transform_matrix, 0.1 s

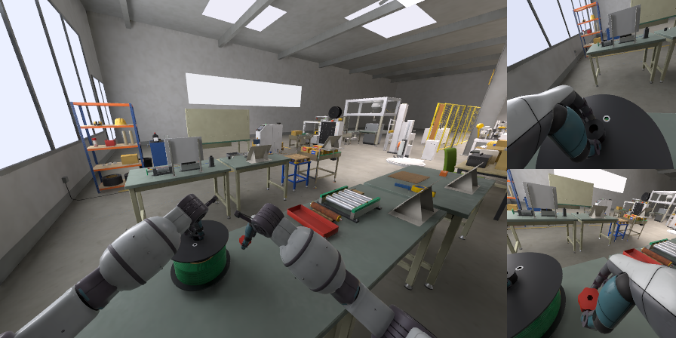R 717 -229 217, 23 33 -92, 82 -58 -1, 28, tips 21 24 153, 22 90 154, 9 56 78. L 830 -27 223, 17 -24 -96, -81 -59 1, 37, tips 21 -29 153, 30 -89 155, 5 -83 153. Base. Camera 138 -34 738, 89 -35 -30, -36 -93 0
right matrix: 0.533 0.816 0.226 0.717 0.746 -0.579 0.330 -0.229 0.400 -0.007 -0.916 0.217; gripper: 0.028; thumb: 0.021 0.024 0.153; index: 0.022 0.090 0.154; middle: 0.009 0.056 0.078
left matrix: 0.565 -0.808 0.166 0.830 -0.771 -0.589 -0.242 -0.027 0.294 0.009 -0.956 0.223; gripper: 0.037; thumb: 0.021 -0.029 0.153; index: 0.030 -0.089 0.155; middle: 0.005 -0.083 0.153
base: 0.000 0.000 0.000

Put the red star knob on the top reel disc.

right matrix: 0.523 0.821 0.228 0.718 0.749 -0.571 0.337 -0.225 0.407 -0.005 -0.914 0.219; gripper: 0.013; thumb: 0.023 0.052 0.146; index: 0.026 0.063 0.147
left matrix: 0.562 -0.807 0.179 0.835 -0.769 -0.590 -0.245 -0.028 0.303 0.000 -0.953 0.220; gripper: 0.022; thumb: 0.025 -0.055 0.146; index: 0.029 -0.067 0.149; middle: 0.006 -0.080 0.151
